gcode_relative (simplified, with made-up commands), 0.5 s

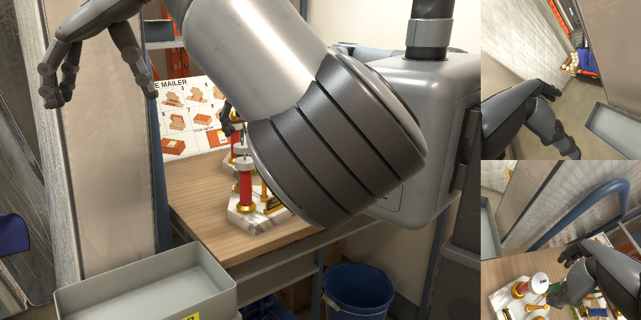R 403 76 240, 8 -14 -99, 93 36 3, 63, tips 17 7 124, 27 86 125, 6 86 125, -13 40 66. L 291 441 408, 0 -1 -100, -64 -77 1, 96, tips 17 13 122, 29 -106 123, 6 -107 125, -18 -107 121. Base. Camera -200 651 509, 68 -63 -38, -69 -73 -3

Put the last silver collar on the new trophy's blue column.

T1 G91 G1 X0.0 Y-0.1 Z0.6 A0.0 B0.0 C0.0 S62.7
M100 (base) -1.1 0.0 1.8
